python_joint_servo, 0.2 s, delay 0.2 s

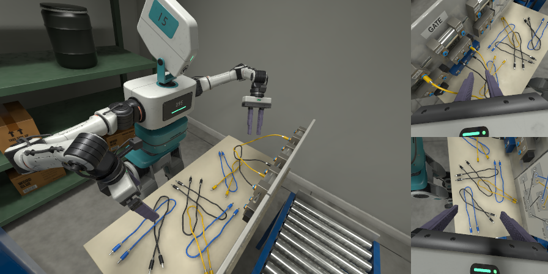R joints 80 87 -51 101 116 -104 -50, 374 -400 249, 12 38 -92, 96 -30 0, 128. L joints 120 56 -96 109 109 -72 6, 487 165 280, 34 -38 -86, -75 -67 -1, 35. Torso joints 370. Base. Camera 672 -615 764, -40 70 -59, 81 58 14
right.servo_j([1.390, 1.516, -0.884, 1.763, 2.023, -1.820, -0.870])
right.gripper.move(0.128)
left.servo_j([2.099, 0.984, -1.668, 1.902, 1.901, -1.264, 0.109])
left.gripper.move(0.035)
torso.move(0.370)
base.move(0.000, 0.000, 0.000)

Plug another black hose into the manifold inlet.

right.servo_j([1.389, 1.517, -0.885, 1.764, 2.023, -1.818, -0.871])
left.servo_j([1.923, 0.904, -1.593, 1.904, 2.047, -1.213, -0.353])
